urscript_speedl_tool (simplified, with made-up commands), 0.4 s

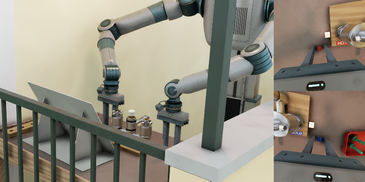R -98 687 1851, 0 100 0, -76 0 64, 41. L 172 687 1618, 0 100 0, -77 0 64, 41. Base. Camera 701, 1 26 96, 100 -4 0

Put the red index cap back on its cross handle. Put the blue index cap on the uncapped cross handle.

right: speedl(in_tool([-0.001, 0.000, 0.000, 0.00, 0.00, 0.00]), a=5)
right: rq_move(238)
left: speedl(in_tool([-0.001, 0.001, 0.000, 0.00, 0.00, 0.00]), a=5)
left: rq_move(238)
set_base([0.000, 0.000, 0.000])
